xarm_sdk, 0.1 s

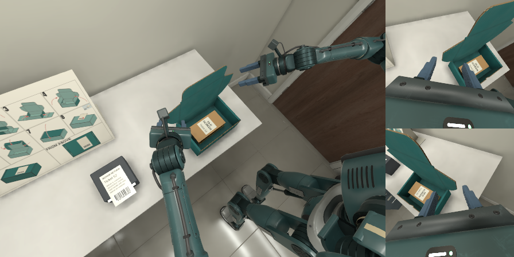R 571 -37 201, 56 49 -67, 65 -76 -2, 60. L 571 309 200, 57 -49 -66, -64 -77 2, 62. Base. Camera 375 471 750, 24 -34 -91, -63 -77 13
right.set_servo_cartesian([571.3, -36.7, 200.7, -178.2, -48.2, 38.9])
right.set_gripper_position(464)
left.set_servo_cartesian([570.7, 308.6, 200.4, 178.5, -48.3, -38.6])
left.set_gripper_position(476)
base.move(0.0, 0.0, 0.0)

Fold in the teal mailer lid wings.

right.set_servo_cartesian([588.5, -19.4, 178.7, -178.2, -48.2, 38.4])
left.set_servo_cartesian([587.9, 291.3, 178.4, 178.5, -48.3, -38.7])
